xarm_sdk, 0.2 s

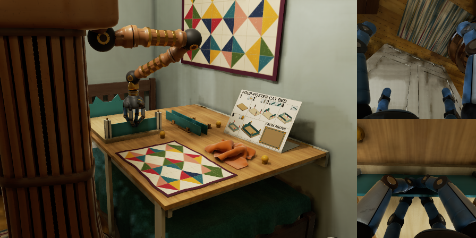R 376 -395 83, 1 0 -100, 39 92 0, 6, tips 0 -13 178, 11 -1 178, -2 13 178, -13 2 178. L 664 328 39, 0 0 -100, 0 -100 0, 195, tips 0 110 179, 110 0 179, 0 -110 179, -110 0 179. Base. Camera -1393 -290 645, 94 -20 -29, -20 -98 2
right.set_servo_cartesian([376.5, -395.5, 82.5, 179.9, 0.3, 156.9])
right.set_gripper_position(26)
right.move_thumb(0.0, -12.7, 177.6)
right.move_index(11.4, -1.2, 177.5)
right.move_middle(-2.1, 13.0, 178.0)
right.move_ring(-13.0, 1.5, 178.4)
left.set_servo_cartesian([663.8, 327.6, 39.3, -179.9, 0.0, 0.0])
left.set_gripper_position(850)
left.move_thumb(0.0, 109.7, 178.8)
left.move_index(109.8, 0.0, 178.8)
left.move_middle(0.0, -109.8, 178.8)
left.move_ring(-109.8, 0.0, 178.8)
base.move(0.0, 0.0, 0.0)

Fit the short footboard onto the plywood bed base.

right.set_servo_cartesian([376.7, -396.4, 82.5, 180.0, 0.3, 157.0])
right.set_gripper_position(36)
right.move_thumb(0.0, -14.3, 177.8)
right.move_index(13.6, -0.6, 177.7)
right.move_middle(-1.3, 14.3, 178.2)
right.move_ring(-14.4, 1.7, 178.7)
left.set_servo_cartesian([663.9, 327.5, 39.5, -179.9, -0.1, 0.0])
base.move(-0.1, -0.1, 0.0)
